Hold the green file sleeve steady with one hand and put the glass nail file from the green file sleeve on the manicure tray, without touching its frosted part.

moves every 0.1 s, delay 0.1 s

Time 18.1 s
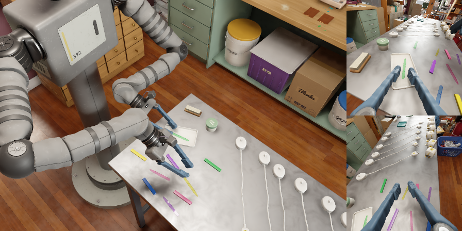C554 R517740364564571471459500409022e408671340 L505763422576550458452500412022e510735511

L505479520510506513500
L508481523512508516500
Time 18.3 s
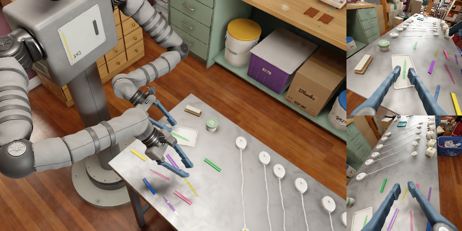C554 R517740364565571471459500409022e408671340 L504759423574553458451501413022e511734513

L510484525513510517500e527474526
L510485527514510518500e533465526
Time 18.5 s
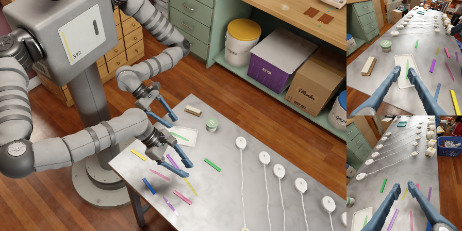C554 R517740364565571471459500409022e407671340 L506755428565564460446502416022e516731519

L510485528514511518500
L510485528515510519500
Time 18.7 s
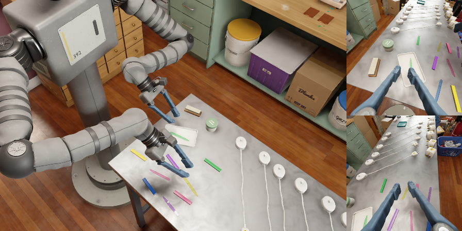C554 R517740364565571471459500409022e407671340 L507754431559570460442503418022e518728521

L510485528515510519500
L510485527514510519500
